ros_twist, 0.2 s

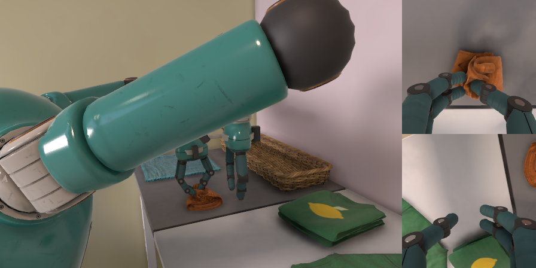R 436 -169 905, -1 0 -100, 50 87 0, 30, tips 0 -24 146, 12 23 147, -12 23 147. L 445 28 831, 5 -1 -100, 96 -26 5, 6, tips 0 11 143, 12 -12 145, -12 -12 145. Base. Camera 52 -648 1181, 51 82 -24, 84 -54 -6

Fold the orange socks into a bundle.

right_twist: {linear: {x: 0.000, y: 0.000, z: 0.000}, angular: {x: 0.00, y: 0.00, z: 0.00}}
right_gripper: {position: 0.030}
right_thumb: {thumb_x: 0.000, thumb_y: 0.000, thumb_z: 0.000}
right_index: {index_x: 0.000, index_y: 0.000, index_z: 0.000}
right_middle: {middle_x: 0.000, middle_y: 0.000, middle_z: 0.000}
left_twist: {linear: {x: 0.020, y: -0.005, z: 0.005}, angular: {x: 0.10, y: 0.40, z: 0.00}}
left_gripper: {position: 0.034}
left_thumb: {thumb_x: 0.000, thumb_y: 0.013, thumb_z: -0.001}
left_index: {index_x: 0.000, index_y: -0.013, index_z: -0.001}
left_middle: {middle_x: 0.000, middle_y: -0.009, middle_z: -0.001}
cmd_vel: {linear: {x: 0.000, y: 0.000}, angular: {z: 0.00}}
